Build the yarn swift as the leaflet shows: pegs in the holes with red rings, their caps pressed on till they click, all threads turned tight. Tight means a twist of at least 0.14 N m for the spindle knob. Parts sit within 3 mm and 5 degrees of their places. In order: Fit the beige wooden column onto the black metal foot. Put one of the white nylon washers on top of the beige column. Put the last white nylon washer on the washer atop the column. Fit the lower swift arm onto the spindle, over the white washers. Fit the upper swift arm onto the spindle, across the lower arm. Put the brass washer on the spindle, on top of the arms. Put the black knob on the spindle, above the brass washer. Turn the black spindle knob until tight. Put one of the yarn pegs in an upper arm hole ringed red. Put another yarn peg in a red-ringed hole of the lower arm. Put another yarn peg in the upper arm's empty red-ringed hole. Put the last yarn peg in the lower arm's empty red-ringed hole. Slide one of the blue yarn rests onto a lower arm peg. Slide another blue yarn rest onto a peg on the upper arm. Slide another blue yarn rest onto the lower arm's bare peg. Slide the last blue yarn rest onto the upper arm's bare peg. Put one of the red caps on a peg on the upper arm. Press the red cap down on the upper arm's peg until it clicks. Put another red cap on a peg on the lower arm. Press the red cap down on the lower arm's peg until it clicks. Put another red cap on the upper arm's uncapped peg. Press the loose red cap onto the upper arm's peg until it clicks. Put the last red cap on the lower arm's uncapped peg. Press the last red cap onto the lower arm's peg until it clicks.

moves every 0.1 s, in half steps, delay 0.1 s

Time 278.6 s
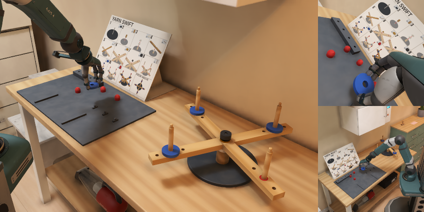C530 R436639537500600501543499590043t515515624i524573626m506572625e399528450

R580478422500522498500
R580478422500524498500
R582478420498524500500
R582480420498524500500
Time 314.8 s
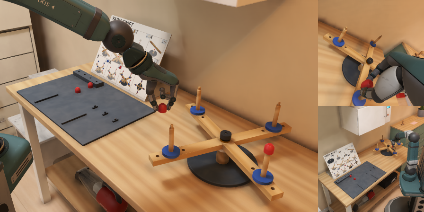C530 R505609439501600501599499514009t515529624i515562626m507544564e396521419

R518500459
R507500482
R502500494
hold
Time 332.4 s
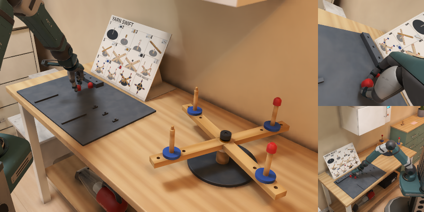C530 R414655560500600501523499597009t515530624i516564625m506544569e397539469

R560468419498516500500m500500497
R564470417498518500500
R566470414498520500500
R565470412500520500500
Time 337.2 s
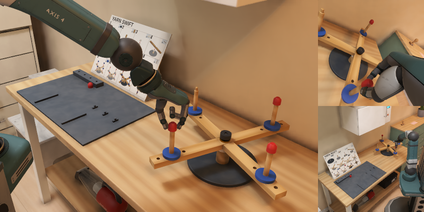C530 R510617428501600502600499503009t516530624i515564625m506545564e404522418

hold
R504500492500502500500
R509500481500506500500t500506499
R513500475500506500500
R513500473500506500500
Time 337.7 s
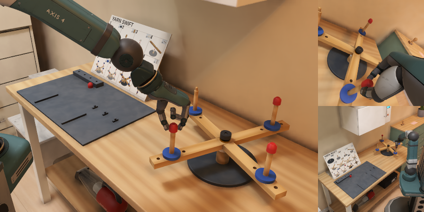C530 R511617427501600502600499501009t516530624i515564625m506545564e404522418

R515500473500506500500
R517500473500506500500
R517500475500506500500
R513500479
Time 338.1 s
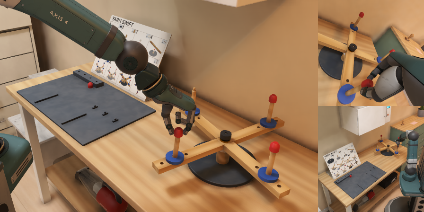C530 R514617421501600502600499497009t515530625i515564625m507545564e407523417

R507500488
hold
R500500498500500500500
hold
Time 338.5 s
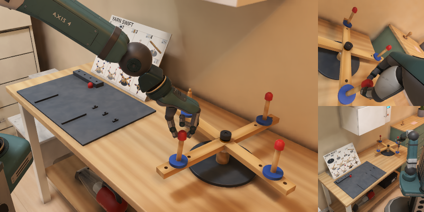C530 R516617419501600502600499495009t515530625i515564625m506545564e408523417

Rt500505499i501496499
Rt500502500i500499500
Rt500499500i500501500
Rt500497500i500503500
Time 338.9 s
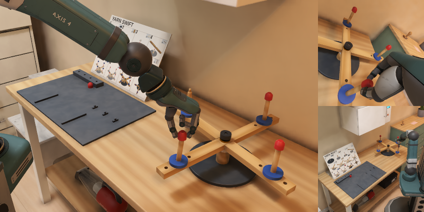C530 R516617418501600502600499495010t515530625i515564625m506545564e408523417

Rt500495500i500505500
Rt500490500i500509500m500501503
Ri500507500m500499507
Rt500495500i500504500m500498508
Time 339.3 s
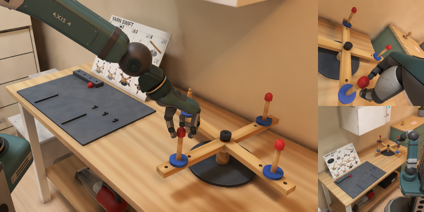C530 R516617418501600502600499495018t515525625i515570625m506545565e408523417

Rm500499506
Rm500500503
Rm500500502
R500498500
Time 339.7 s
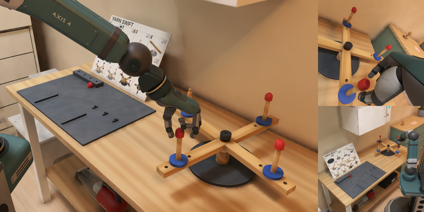C530 R516617418501600502600499495024t515519625i515574625m506543573e408523417

R500496500
R500480500
R498464502498498500500
R482464505498496500500
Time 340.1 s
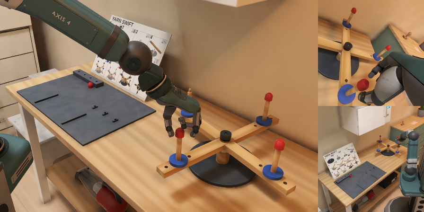C530 R516615418501600502600499495024t515519625i515574625m506543574e407523417

R466472508496494500500
R460484510498494502500
R464496510498496502500
R478506505
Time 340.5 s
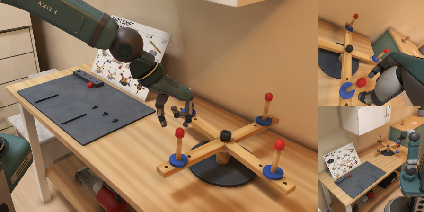C530 R510609420500600500600500499024t515519625i515574625m506543574e400521417

R492510502
R498514500
R498516498
R496516496
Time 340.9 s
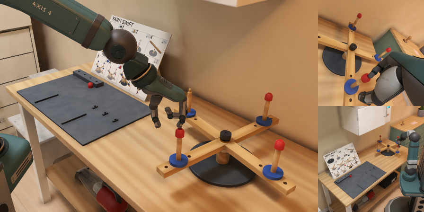C530 R507611420500600500600500500024t515519625i515574625m506543574e398521417

R494518496
R494518496500502500500
R494518496
R494520496
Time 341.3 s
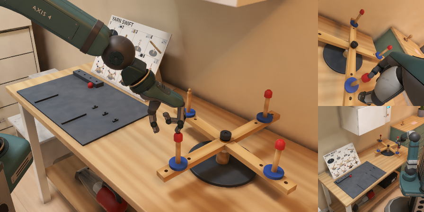C530 R506614420500600500600500499024t515519625i515573625m506543574e398521417

R496520496
R496522498
R498524498i499503501
R498526498i499504501
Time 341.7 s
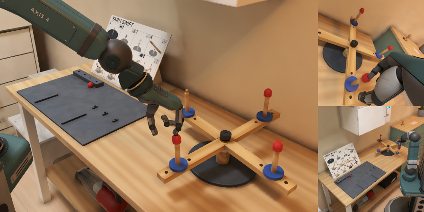C530 R505616419502600500600498499023t515519625i515571625m506543574e398521417

R498528500i499506502
R498530500
R498532500i500508502
R498532498
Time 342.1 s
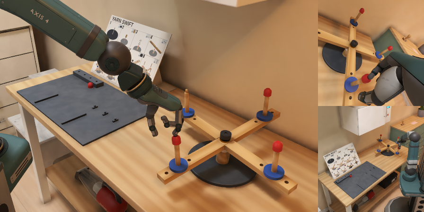C530 R505616419503600500600497499022t515519625i515570625m507543574e399521417

R498532498i500509502
Ri500509502
Ri500510502
Ri500510502
